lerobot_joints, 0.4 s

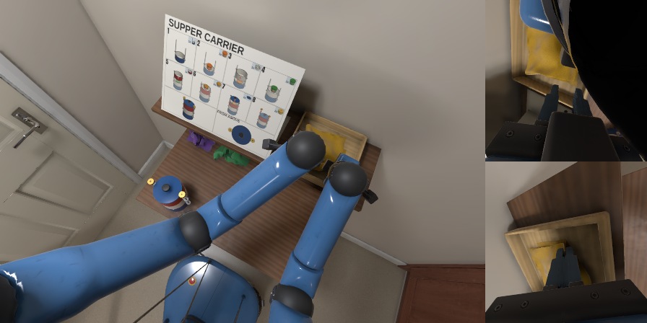R joints -4 27 100 -5 -95 -83, 669 -191 367, 52 -4 -85, -85 7 -52, 3. L joints -32 41 87 -12 -105 -63, 633 -80 420, 43 -4 -90, -90 -2 -43, 27. Torso joints 841. Base. Camera 293 -51 1037, 36 17 -92, 47 -88 2
{"right_j1.pos": -4.1, "right_j2.pos": 26.7, "right_j3.pos": 99.9, "right_j4.pos": -4.6, "right_j5.pos": -95.2, "right_j6.pos": -83.1, "right_grip.pos": 3, "left_j1.pos": -32.2, "left_j2.pos": 41.1, "left_j3.pos": 86.9, "left_j4.pos": -11.7, "left_j5.pos": -104.5, "left_j6.pos": -62.8, "left_grip.pos": 29, "t1.pos": 841.1, "forward.pos": 0.0, "left.pos": 0.0, "turn_left.pos": 0.0}

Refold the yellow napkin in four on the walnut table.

{"right_j1.pos": -4.1, "right_j2.pos": 26.8, "right_j3.pos": 99.8, "right_j4.pos": -4.6, "right_j5.pos": -95.2, "right_j6.pos": -83.1, "right_grip.pos": 4, "left_j1.pos": -29.0, "left_j2.pos": 48.6, "left_j3.pos": 72.5, "left_j4.pos": -3.9, "left_j5.pos": -108.3, "left_j6.pos": -61.2, "left_grip.pos": 32, "t1.pos": 841.0, "forward.pos": 0.1, "left.pos": 0.0, "turn_left.pos": 0.0}
